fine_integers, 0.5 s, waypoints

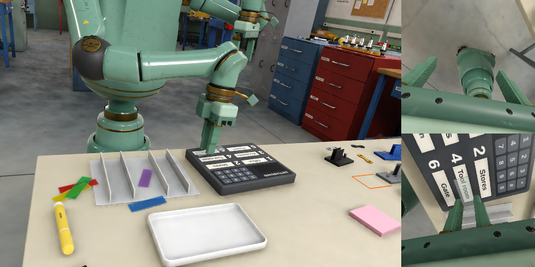R 500 -219 60, -1 -11 -99, 85 -53 5, 21. L 379 172 226, 0 0 -100, 0 -100 0, 110. Camera 815 -852 381, -44 82 -38, 85 52 14
50040,-21896,5957,26697,14705,-991,2090,37920,17235,22602,-31407,-12,11,11000

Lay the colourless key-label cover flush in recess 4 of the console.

51015,-20734,5366,26706,14764,-852,1506,37889,17195,22615,-31413,-2,18,11000
